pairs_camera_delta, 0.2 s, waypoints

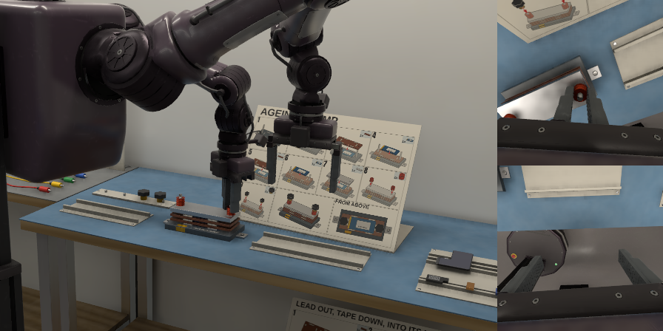R 102 30 1206, -4 96 27, 94 13 -32, 110. L -41 93 1455, -3 96 27, 60 23 -76, 18. Base. Camera 549, 4 -96 -27

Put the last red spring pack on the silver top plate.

R: position x=+0 y=+0 z=+0 rotation rx=+0.0 ry=+0.0 rz=+0.0 | L: position x=+0 y=+1 z=+1 rotation rx=+0.0 ry=+0.0 rz=+0.1 grip=+12 | base forward=+0 left=+0 turn_left=+0.0
